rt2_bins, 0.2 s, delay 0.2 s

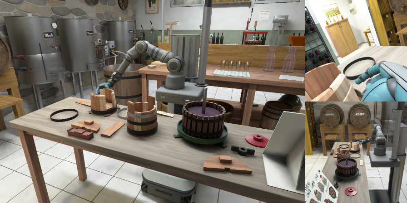R 302 -432 95, 74 55 -39, 59 -80 -2, 46, tips 13 -1 104, 12 78 105, 6 37 62. Base. Camera 1311 377 514, -86 -37 -36, -40 92 0

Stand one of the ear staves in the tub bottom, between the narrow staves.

0 116 118 136 124 131 136 115 128 128 128 128 128 128 128 128 128 128 128 128
